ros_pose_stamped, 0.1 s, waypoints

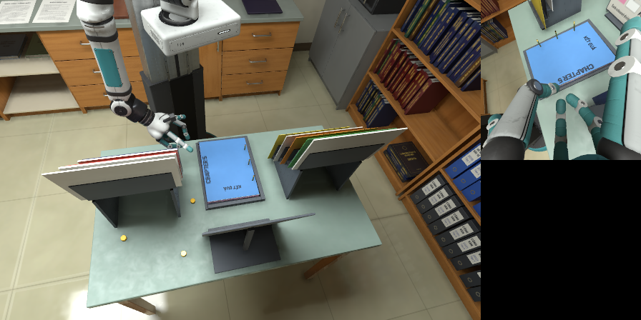R 366 -172 162, 40 58 -70, -7 -75 -66, 18, tips 0 -17 147, 113 -36 129, 10 14 146, -10 14 147, -112 -36 130. Base. Camera 990 -401 978, -43 37 -82, 56 83 8
pose: {position: {x: 0.3655, y: -0.1718, z: 0.1622}, orientation: {x: -0.917, y: 0.107, z: -0.181, w: 0.339}}
gripper: {position: 0.0185}
thumb: {thumb_x: 0.0000, thumb_y: -0.0174, thumb_z: 0.1466}
index: {index_x: 0.1128, index_y: -0.0364, index_z: 0.1293}
middle: {middle_x: 0.0100, middle_y: 0.0142, middle_z: 0.1465}
ring: {ring_x: -0.0099, ring_y: 0.0138, ring_z: 0.1469}
little: {little_x: -0.1122, little_y: -0.0364, little_z: 0.1297}
base: {forward: 0.0000, left: 0.0000, turn_left: 0.000}

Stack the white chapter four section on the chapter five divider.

pose: {position: {x: 0.3694, y: -0.1949, z: 0.1978}, orientation: {x: -0.937, y: 0.040, z: -0.188, w: 0.293}}
gripper: {position: 0.0186}
thumb: {thumb_x: 0.0000, thumb_y: -0.0172, thumb_z: 0.1466}
index: {index_x: 0.1120, index_y: -0.0365, index_z: 0.1298}
middle: {middle_x: 0.0100, middle_y: 0.0144, middle_z: 0.1466}
ring: {ring_x: -0.0098, ring_y: 0.0135, ring_z: 0.1468}
little: {little_x: -0.1128, little_y: -0.0365, little_z: 0.1298}
base: {forward: 0.0000, left: -0.0006, turn_left: 0.001}
